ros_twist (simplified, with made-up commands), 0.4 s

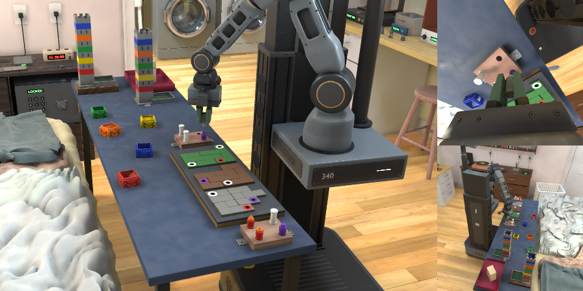R -150 -312 82, 0 0 -100, 42 91 0, 15. Base. Camera 1347 -699 707, -87 25 -42, 27 96 3

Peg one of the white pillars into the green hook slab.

twist: {linear: {x: 0.180, y: 0.051, z: -0.049}, angular: {x: 0.00, y: 0.00, z: 0.00}}
gripper: {position: 0.000}
cmd_vel: {linear: {x: 0.000, y: 0.000}, angular: {z: 0.000}}
